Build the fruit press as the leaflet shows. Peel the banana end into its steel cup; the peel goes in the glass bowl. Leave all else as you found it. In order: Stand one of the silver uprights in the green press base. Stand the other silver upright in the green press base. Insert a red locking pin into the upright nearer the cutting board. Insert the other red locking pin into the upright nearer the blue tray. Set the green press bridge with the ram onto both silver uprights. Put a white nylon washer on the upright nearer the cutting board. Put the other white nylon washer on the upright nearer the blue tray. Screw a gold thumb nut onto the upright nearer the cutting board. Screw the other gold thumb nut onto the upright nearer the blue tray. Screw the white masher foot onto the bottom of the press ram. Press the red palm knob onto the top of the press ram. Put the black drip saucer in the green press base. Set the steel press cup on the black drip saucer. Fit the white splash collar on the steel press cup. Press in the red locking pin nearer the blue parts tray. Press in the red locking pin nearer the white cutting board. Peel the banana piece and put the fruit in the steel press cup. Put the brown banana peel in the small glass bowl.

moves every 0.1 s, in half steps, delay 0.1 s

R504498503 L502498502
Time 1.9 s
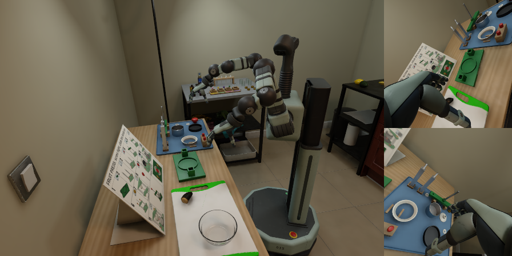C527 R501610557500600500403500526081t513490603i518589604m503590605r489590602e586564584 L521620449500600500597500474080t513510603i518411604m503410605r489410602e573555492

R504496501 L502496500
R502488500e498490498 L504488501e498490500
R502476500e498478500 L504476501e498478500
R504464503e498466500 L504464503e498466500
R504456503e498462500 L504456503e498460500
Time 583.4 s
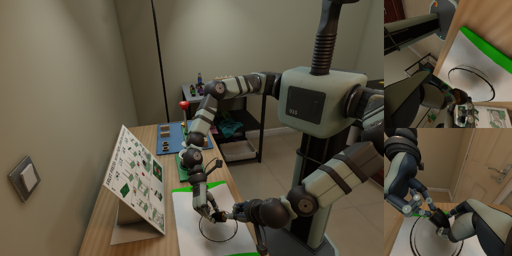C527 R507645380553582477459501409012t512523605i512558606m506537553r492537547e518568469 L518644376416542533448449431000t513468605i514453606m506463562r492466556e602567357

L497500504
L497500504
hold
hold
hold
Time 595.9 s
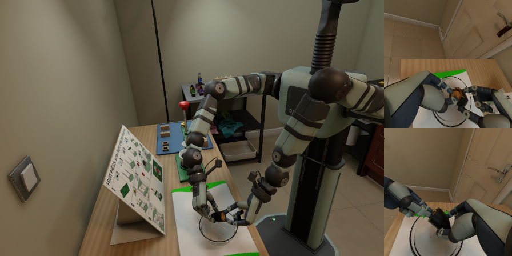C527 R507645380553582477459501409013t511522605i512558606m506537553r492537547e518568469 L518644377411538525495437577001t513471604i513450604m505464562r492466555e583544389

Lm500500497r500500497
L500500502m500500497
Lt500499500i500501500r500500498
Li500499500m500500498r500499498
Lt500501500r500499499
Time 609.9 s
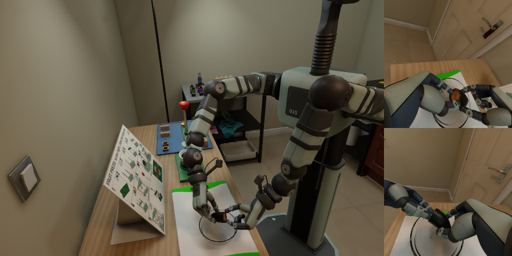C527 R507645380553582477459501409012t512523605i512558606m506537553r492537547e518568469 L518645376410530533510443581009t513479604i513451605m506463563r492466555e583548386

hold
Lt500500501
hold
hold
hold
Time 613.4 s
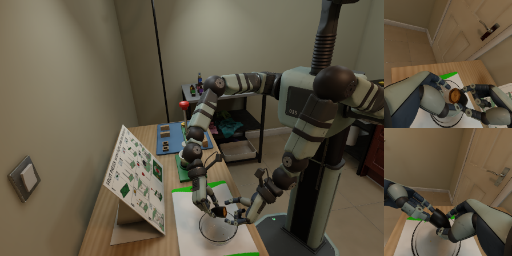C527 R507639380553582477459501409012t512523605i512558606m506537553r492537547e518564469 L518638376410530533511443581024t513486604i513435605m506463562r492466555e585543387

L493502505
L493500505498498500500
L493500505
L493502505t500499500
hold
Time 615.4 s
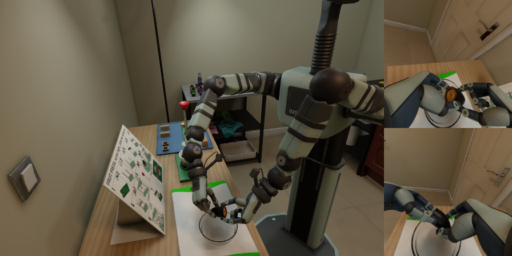C527 R508639380553582477459501409012t512523605i512558606m506537553r492537547e518564469 L515639377410530532510443582015t513480604i513442605m506463559r492466552e584544388

Lm500500497r500500498
hold
Lm500500497r500500498
hold
hold
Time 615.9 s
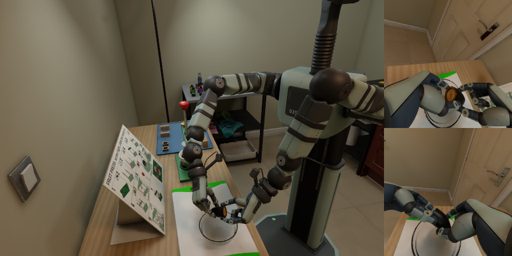C527 R508639380553582477459501409012t512523605i512558606m506537553r492537547e518564469 L515639377410531532510443582015t513480604i513442605m506463554r492466549e584544388

Lm500499499r500499498
hold
hold
Rt501503499i501496499m500500503r500498503
Rt501496500i500503500m500500506r500499504 Lm500500499r499499499
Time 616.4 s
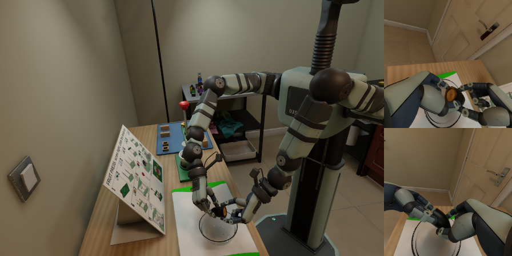C527 R508639380553582477459501409013t512522605i513558606m506537554r492536548e518564469 L515639377410531532510443582015t513480604i513442605m506462553r492465547e584544388

Rt501493500i500505500m500499509r500497506
Rt501493500i500505500m500499506r500499506
Rt500496500
hold
hold
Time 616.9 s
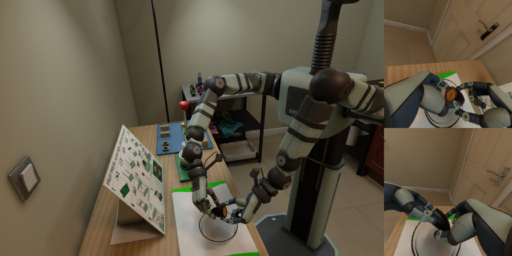C527 R507639380553582477459501409022t513515605i513563606m506536562r492534555e518564469 L515639377410531532510443582015t513480604i513442605m506462552r491464547e584544388

hold
hold
L502498500504500499500
L502498500510496498500
L502496500517494494500
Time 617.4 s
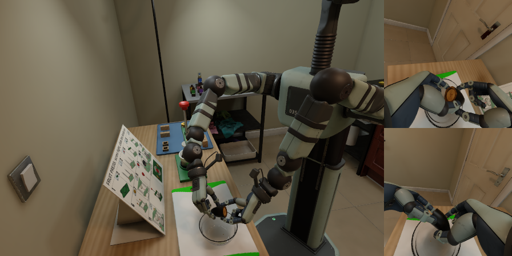C527 R507639380553582477459501409022t513515605i513563606m506536562r492534556e518564469 L515639377410530532508440580015t513480604i513442605m506462552r491464547e584544387

L504498503526492490500
L504498501532490489500
L504498501534488487500
L504498501534488487500
L504498501534488487500e513498480
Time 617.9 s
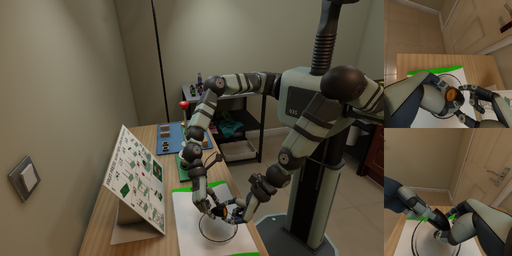C527 R508639380553582477459501409022t513515605i513563606m506536562r492534556e518564469 L515640377410530532495421561015t513480604i513442605m506462552r491464547e589541382

L504498501534490487500
L504498501532490487500
L504498501526492492500
L502498500513496496500
hold
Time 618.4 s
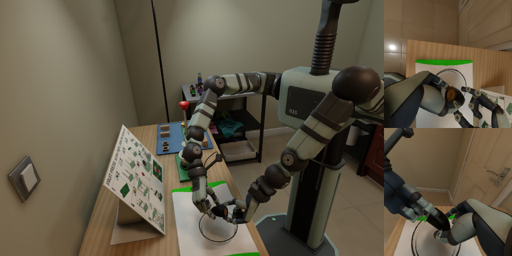C527 R508639380553582477459501409022t513515605i513563606m506536562r492534556e518564469 L516639377410530532484409539015t513480604i513442605m506462552r491464547e592541377

hold
hold
L502498502
hold
hold
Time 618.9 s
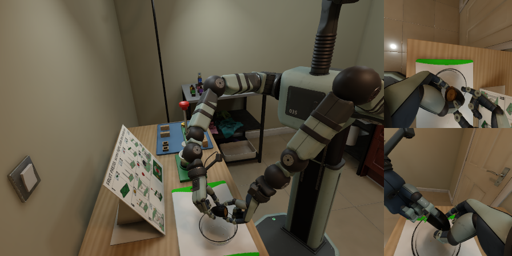C527 R508639380553582477459501409022t513515605i513563606m506536562r492534556e518564469 L516640377410530532484410539015t513480604i513442605m506462552r491464547e592541377

hold
hold
hold
hold
hold
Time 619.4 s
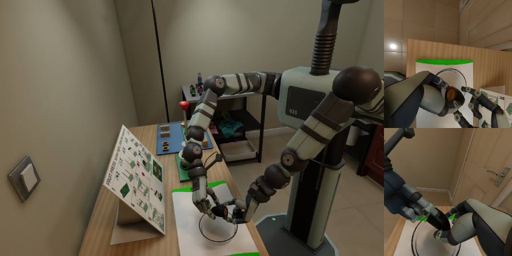C527 R508639380553582477459501409022t513515605i513563606m506536562r492534556e518564469 L516639377410530532484410539015t513480604i513442605m506462552r491464547e592541377

hold
hold
hold
hold
hold
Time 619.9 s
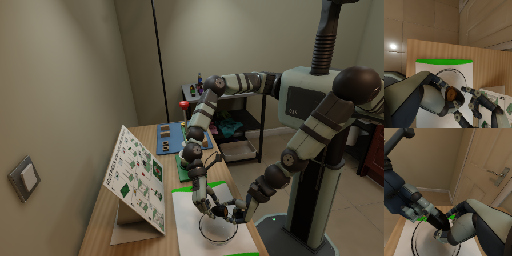C527 R508639380553582477459501409022t513515605i513563606m506536562r492534556e518564469 L516639377410530532484410539015t513480604i513442605m506462552r491464547e592541377

hold
hold
hold
hold
hold
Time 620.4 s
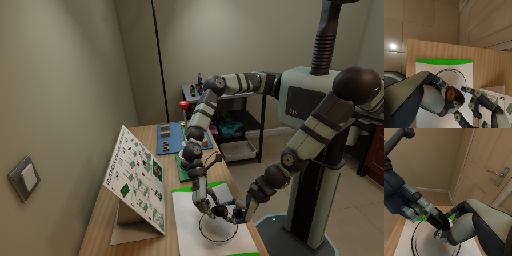C527 R508639380553582477459501409022t513515605i513563606m506536562r492534556e518564469 L516640377410530532484410539015t513480604i513442605m506462552r491464547e592541377

hold
hold
hold
hold
hold
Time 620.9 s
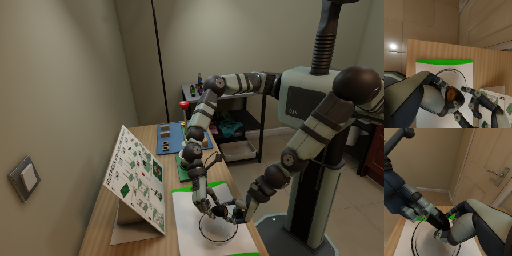C527 R508639380553582477459501409022t513515605i513563606m506536562r492534556e518564469 L516640377410530532484410539015t513480604i513442605m506462552r491464547e592541377

hold
hold
hold
hold
hold
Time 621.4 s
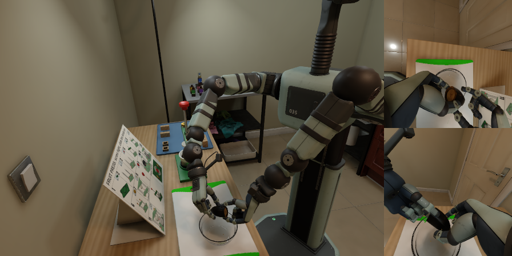C527 R508639380553582477459501409022t513515605i513563606m506536562r492534556e518564469 L516640377410530532484410539015t513480604i513442605m506462552r491464547e592541377

hold
hold
hold
hold
hold
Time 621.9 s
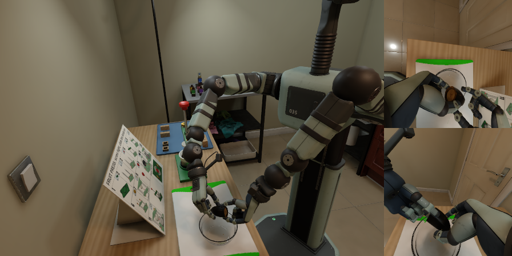C527 R508639380553582477459501409022t513515605i513563606m506536562r492534556e518564469 L516639377410530532484410539015t513480604i513442605m506462552r491464547e592541377

hold
hold
hold
hold
Rt500503500i500498500
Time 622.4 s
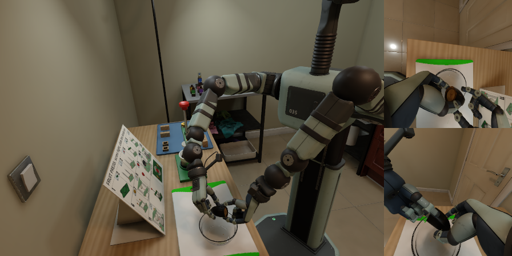C527 R508639380553582477459501409022t513515605i513563606m506536562r492534556e518564469 L516640377410530532484410539015t513480604i513442605m506462552r491464547e592541377

Rt500506500i500494500
Rt500507500i500494500
Rt500506500i500493500
Rt500505500i500493500
Rt500501499i500497499
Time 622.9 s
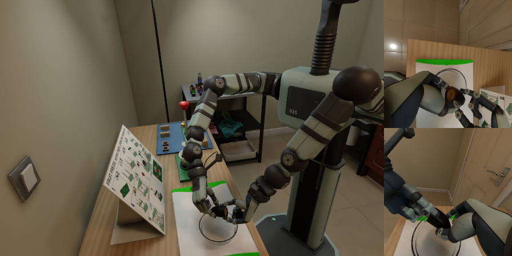C527 R508639380553582477459501409012t513522605i512557606m506536562r492534556e518564469 L516640377410530532484410539015t513480604i513442605m506462552r491464547e592541377

Rt500506498i501492498r500500499
Rt501512497i502488496m500500498r500500497
Ri502488497m500500497
hold
Rm500500497r500500498
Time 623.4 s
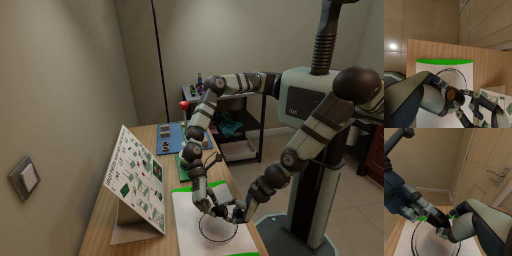C527 R507639380553582477459501409011t513523604i513555606m506536559r492534553e518564469 L516639377410530532484410539015t513480604i513442605m506462552r491464547e592541377

Rm500500497r500500498
hold
Rm500500497r500500498
hold
Lt500493499i501508499m500500501
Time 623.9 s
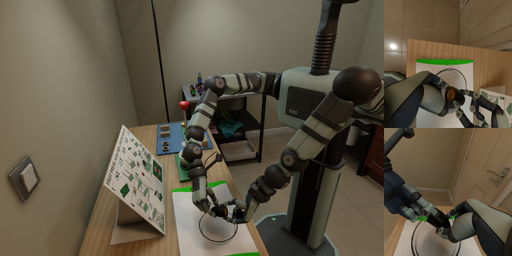C527 R507639380553582477459501409010t513523604i513555606m506536555r492534550e518564469 L516639377410530532484410539015t513480604i513442605m506462552r491464547e592541377

Rm500501498r500500498 Lt500497499i500503499m500501504r501501503
Lt500503500i500496500m499501507r501502506
Lt500506500i500493500m499499507r501503506
Rm500501499r500501499 Lt500506500i500493500m500500505r500501506
Li500496500m500500504
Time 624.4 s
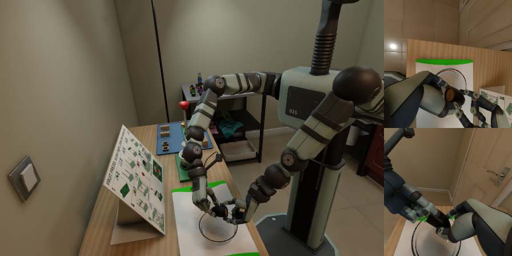C527 R508639380553582477459501409011t513523605i513555606m506538553r492534548e518564469 L516639377410530532484410539023t513485604i513436605m505463560r492467553e592541377

Li500499500
hold
Rr500501499
hold
L504498501
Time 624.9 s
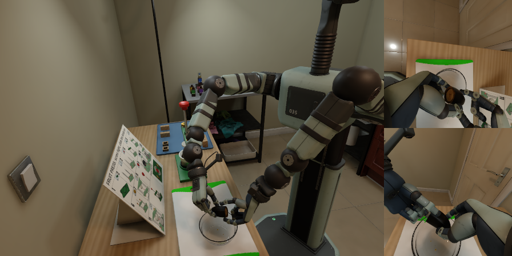C527 R508639380553582477459501409011t513523605i513555606m506538553r492536547e518564469 L516639377410530532484410539025t513487604i513435605m505463562r492466555e592541377

L506498501
L509496497
L515494496
L519492495
L521492495
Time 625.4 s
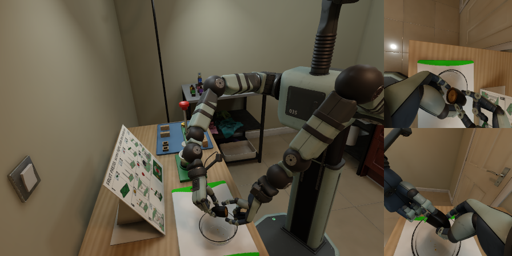C527 R508639380553582477459501409011t513523605i513555606m506538553r492536547e518564469 L518639376410530532484410539025t513487604i513435605m505463562r492466555e594540376

L517494496
L510496498
hold
hold
L502498502
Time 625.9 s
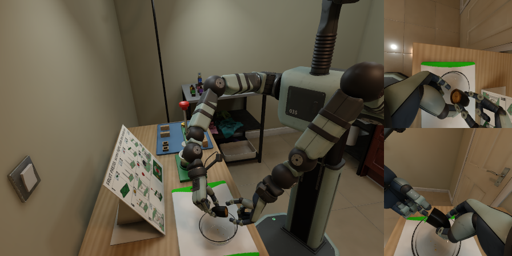C527 R507639380553582477459501409011t513523605i513555606m506538553r492536547e518564469 L520638375410530532484410539025t513487604i513435605m505463562r492466555e595539375

hold
hold
hold
hold
hold
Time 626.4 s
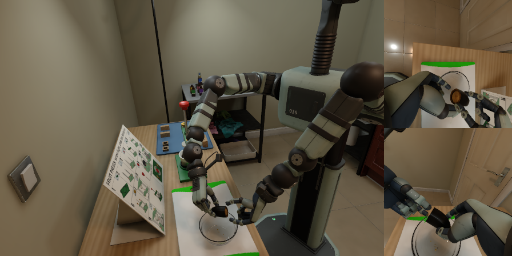C527 R508639380553582477459501409011t513523605i513555606m506538553r492536547e518564469 L520638375410530532484410539025t513487604i513435605m505463562r492466555e595539375

hold
hold
hold
hold
hold
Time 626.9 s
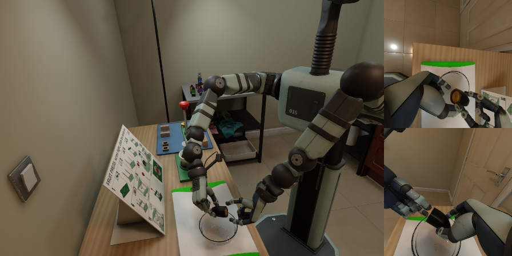C527 R508639380553582477459501409011t513523605i513555606m506538553r492536547e518564469 L520638375410530532484410539025t513487604i513435605m505463562r492466555e595539375

hold
hold
Rt500509498i501490498
Rm500500501r500500501
hold
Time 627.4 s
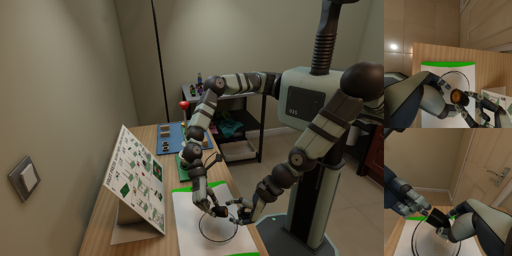C527 R508639380553582477459501409012t512523605i512556606m506538553r492536547e518564469 L520638375410530532484410539025t513487604i513435605m505463562r492466555e595539375

Rt501509498
Lt500498500i500502500
L504500503495496503500t500495500i500505500
L506500503491492507500
L505500505493492505500t500496500i500505500
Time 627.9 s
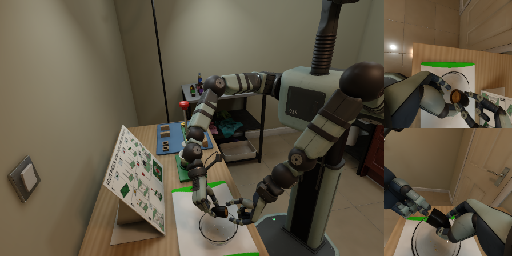C527 R508639380553582477459501409012t512523605i512556606m506538553r492536548e518564469 L521638376409529529484410542020t513483604i513438605m505463562r492466555e594539376

Lt500496500i500505500
Li500505500
L502498500t500497500i500505500
Lt500497500i500505500
Lt500496500i500505500
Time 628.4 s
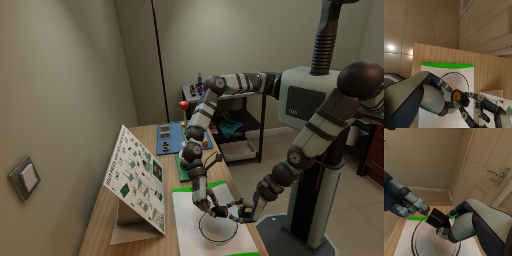C527 R508639380553582477459501409012t512523605i512556606m506538553r492536548e518564469 L521638376408529527484411542012t513479604i513445605m505463562r492466555e594539377

Lt500496500i500505500
Lt500496500i501505500
Lt500496500i501505500
Lt500496500
Lt500496500
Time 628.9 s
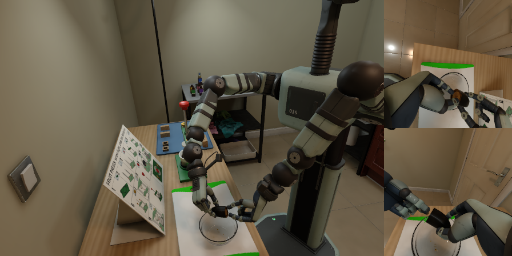C527 R508639380553582477459501409012t512523605i512556606m506538553r492536548e518564469 L521638376408529527484411542003t513473604i514452606m505463562r492466555e594539377

Lt500496500
hold
Lt500496499i500506498m500500499
Lt499500500i499500500m500501500
Lt500498499i500502499m500501500
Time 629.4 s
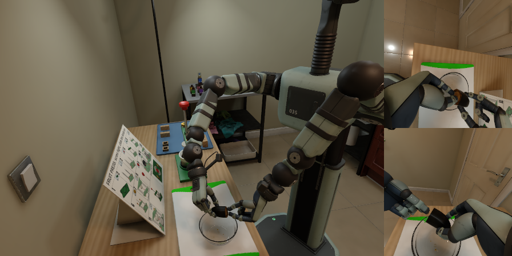C527 R508639380553582477459501409012t512523605i512556606m506538553r492536548e518564469 L521638376408529527484411542000t513469604i514455605m505464562r492466555e594539377

Lt500493498i501506498m500500499r500500499
Lt501486495i502513494m500500497r500500497
Lt502486495i503513494
L500502502t501495498i501505498m500500497
L498504502t500503501i499495502m500500502r500500503
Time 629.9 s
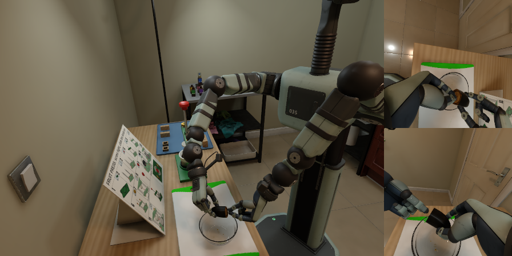C527 R508639380553582477459501409012t512523605i512556606m506538553r492536548e518564469 L521638376408529527484411542000t513465603i514458604m505464559r492466552e594539377

L495504503m500500502r500500503
L495502503
L495502505m500499502
L495500505
Lm500500501
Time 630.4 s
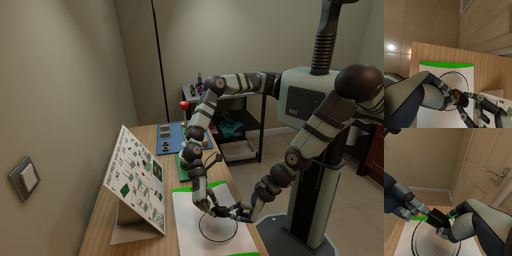C527 R507639380553582477459501409012t512523605i512556606m506538553r492536548e518564469 L519639376408529527484411542000t512468604i513453606m505463562r492466555e593540377

hold
hold
Lt500500501
hold
hold
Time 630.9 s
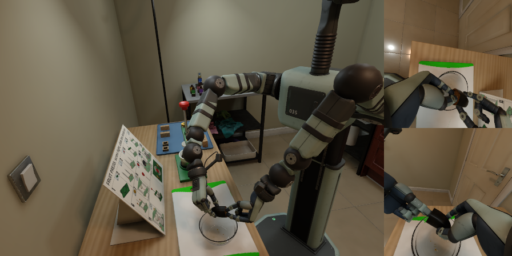C527 R507639380553582477459501409012t512523604i512556606m506538553r492536548e518564469 L519639376408529527484411542000t513468605i513453606m505464562r492466555e593540377

hold
hold
hold
Lt500501500
hold
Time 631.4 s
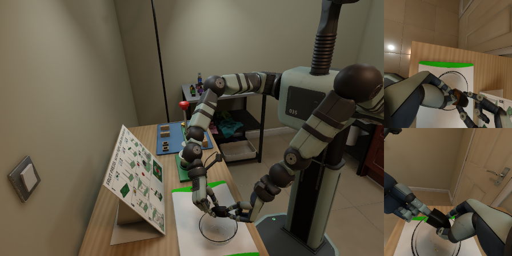C527 R507639380553582477459501409012t512523604i512556606m506538553r492536548e518564469 L519639376408529527484411542000t513468605i513453606m505464562r492466555e593540377

Lt500503500i500498500
L500500502t500507500i499495500
Lt500508500
Lt500508500i499494500
hold
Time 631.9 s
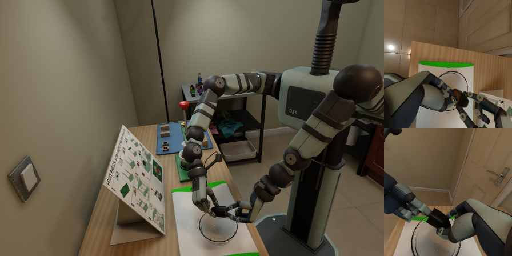C527 R507639380553582477459501409012t512523604i512556606m506538553r492536548e518564469 L519640376408529527484411542001t512471604i514453605m505464562r492466555e593540377

Lt500507500i499493501
L500498502i499492501
L498498502t500504501i499496501
Lt501494499i501504499m500500499r500500499
L497500504t502487497i502511497m500500497r500500497
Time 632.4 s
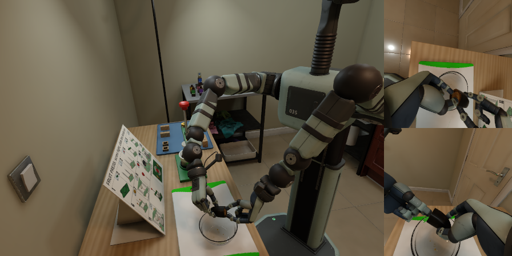C527 R507639380553582477459501409012t512523604i512556606m506538553r492536548e518564470 L519639376408529527484411542002t512472603i514451604m505464562r492466555e593540377

L497500504t502485495i502513495
Lt501492497i501507497m500500497
Lt499509503i498491503m500500502r500500502
Lt499511504m500500502r500500503
Lt500511503
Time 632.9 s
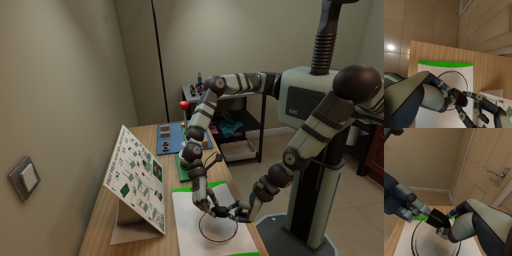C527 R507639380553582477459501409012t512523604i512556606m506538553r492536548e518564469 L518640376408529527484411542000t513469603i514454604m505464561r492466554e592541378

Lt500510503i499493502m500500501
Lt500511502i499492502m500500501
Li498490502
Li499492501
Lt499503501i499494501
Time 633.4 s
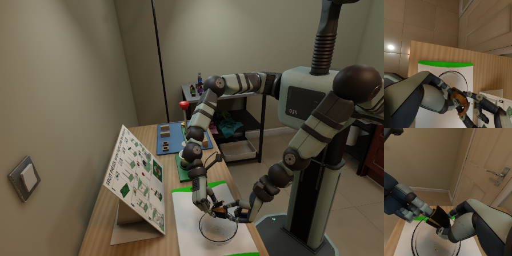C527 R508639380553582477459501409012t512523605i512556606m506538553r492536548e518564469 L518640376408529527484411542011t513479605i513447605m505463562r492466555e592541378

Lt499501501
Lt500496499
Lt501494498i500499500
Lt500494498
Li500501500
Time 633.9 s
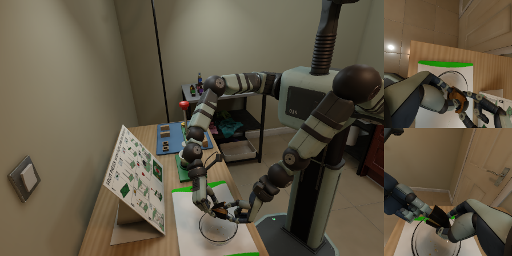C527 R508639380553582477459501409012t513523605i512556606m506538553r492536548e518564469 L518640376408529527484411542008t513475604i513445606m505463562r492466556e592541378

Lt500497499i500504499
Lt501493498i502509497m500500498r500500498
Lt501493498i502509497m500500497
Lr500500497
L506496501m500500497
